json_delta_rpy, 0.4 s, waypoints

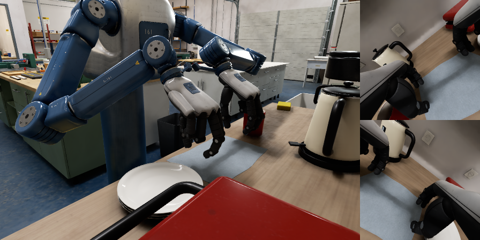R 652 -283 71, 0 1 -100, 100 -1 0, 55, tips 21 28 177, 33 104 178, 9 104 178, -14 57 94, -31 55 85. L 657 -63 72, 1 1 -100, -100 0 -1, 55, tips 22 -28 177, 33 -104 178, 9 -104 178, -14 -57 94, -31 -56 85. Camera 989 -747 344, -62 71 -32, 75 66 0

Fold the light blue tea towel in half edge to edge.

{"right": {"position": {"x": -2.0, "y": 1.7, "z": -52.0}, "rotation": {"roll": -0.4, "pitch": 0.1, "yaw": -0.5}, "thumb": {"thumb_x": 0.2, "thumb_y": 0.6, "thumb_z": -0.3}, "index": {"index_x": 0.0, "index_y": -0.2, "index_z": 0.7}, "middle": {"middle_x": 0.0, "middle_y": 0.2, "middle_z": 0.1}, "ring": {"ring_x": -0.9, "ring_y": -0.3, "ring_z": 0.2}, "little": {"little_x": 0.3, "little_y": 0.3, "little_z": 0.0}}, "left": {"position": {"x": 1.6, "y": 0.5, "z": -51.6}, "rotation": {"roll": -0.2, "pitch": 0.0, "yaw": -1.0}, "thumb": {"thumb_x": 0.1, "thumb_y": 0.3, "thumb_z": 0.0}, "index": {"index_x": 0.1, "index_y": -0.6, "index_z": 0.1}, "middle": {"middle_x": 0.0, "middle_y": -0.2, "middle_z": 0.1}, "ring": {"ring_x": -0.1, "ring_y": 0.5, "ring_z": -0.3}, "little": {"little_x": 0.5, "little_y": -0.1, "little_z": -0.4}}}
